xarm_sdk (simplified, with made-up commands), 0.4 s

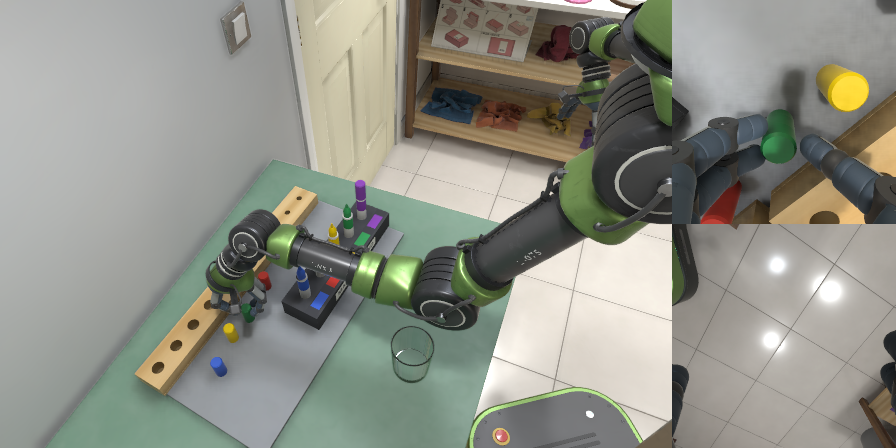R 660 -186 82, 0 0 -100, 100 0 0, 126, tips 0 -75 146, 12 74 147, -12 74 147. L 370 719 52, 0 0 -100, 3 100 0, 22, tips 0 20 146, 12 -19 147, -12 -19 147. Base. Camera -204 572 935, 64 -8 -76, -20 -98 -8
right.set_servo_cartesian([660.0, -185.6, 81.9, -179.8, 0.1, 90.0])
right.set_gripper_position(850)
right.move_thumb(0.0, -74.8, 145.6)
right.move_index(11.5, 73.6, 146.7)
right.move_middle(-11.5, 73.6, 146.7)
left.set_servo_cartesian([370.1, 719.5, 52.4, -180.0, 0.1, 178.1])
left.set_gripper_position(147)
left.move_thumb(0.0, 19.6, 145.7)
left.move_index(11.5, -19.3, 146.6)
left.move_middle(-11.5, -19.3, 146.8)
base.move(0.0, 0.0, 0.0)

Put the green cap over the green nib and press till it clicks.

right.set_servo_cartesian([660.0, -185.6, 81.9, -179.8, 0.0, 90.0])
left.set_servo_cartesian([370.8, 718.3, 66.4, -180.1, 0.1, 178.1])
left.set_gripper_position(7)
left.move_thumb(0.0, 15.0, 145.0)
left.move_index(11.5, -16.2, 145.8)
left.move_middle(-11.5, -14.8, 146.1)
base.move(0.0, -0.1, 0.0)
